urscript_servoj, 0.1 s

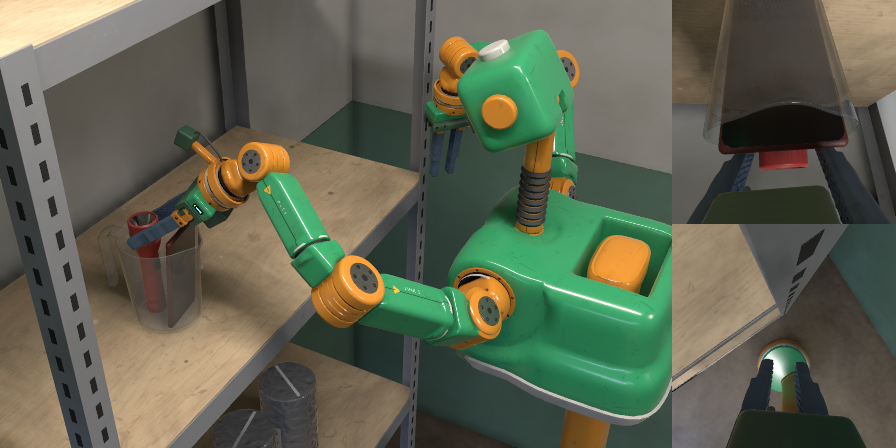R joints 163 43 -116 106 -44 105 -84, 274 -182 62, 13 -10 -99, -64 -76 -1, 20. L joints 139 50 -102 74 80 -78 -144, 516 327 153, 79 21 -58, -26 97 -1, 57. Torso joints 929. Camera -247 1095 847, 42 -72 -55, -87 -49 -2
servoj([2.8406, 0.7453, -2.0164, 1.8457, -0.7672, 1.8338, -1.4692]) # right
rq_move(192) # right
servoj([2.4202, 0.8785, -1.7881, 1.2899, 1.4013, -1.3689, -2.5207]) # left
rq_move(73) # left
set_torso([0.929])

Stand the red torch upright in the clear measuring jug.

servoj([2.8422, 0.7464, -2.0159, 1.8472, -0.7661, 1.8345, -1.4682]) # right
servoj([2.4579, 0.8813, -1.7738, 1.3069, 1.4109, -1.4172, -2.5190]) # left
